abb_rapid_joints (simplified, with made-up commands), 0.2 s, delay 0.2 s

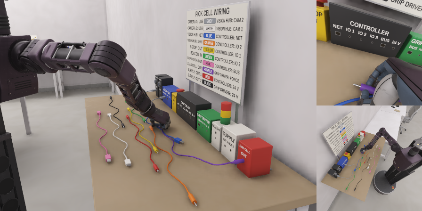R joints 41 96 -82 113 15 -39 136, 385 -464 -1, 35 21 -91, 51 -86 0, 6, tips 17 22 90, 16 44 92, 5 37 62, -8 33 56, -18 33 50. Torso joints 660. Base. Camera -502 -972 417, 82 48 -30, 50 -87 -2
MoveAbsJ [40.5,96.0,-81.6,113.2,15.4,-39.0,135.6], v10, fine, tool0;
g_MoveTo 6.1;
Set_thumb [16.8,21.9,89.6];
Set_index [16.1,44.4,92.2];
Set_middle [5.4,36.7,61.9];
Set_ring [-8.0,33.4,55.8];
Set_little [-18.2,32.5,50.1];
Set_torso [659.6];
Set_base [0.0,0.0,0.0];

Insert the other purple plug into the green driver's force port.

MoveAbsJ [40.4,95.5,-81.9,112.7,14.6,-39.1,136.1], v20, fine, tool0;
g_MoveTo 0.0;
Set_thumb [14.9,29.8,87.7];
Set_index [17.4,36.2,87.1];
Set_middle [5.4,36.7,58.9];
Set_ring [-8.0,33.4,52.8];
Set_little [-17.2,32.5,48.1];
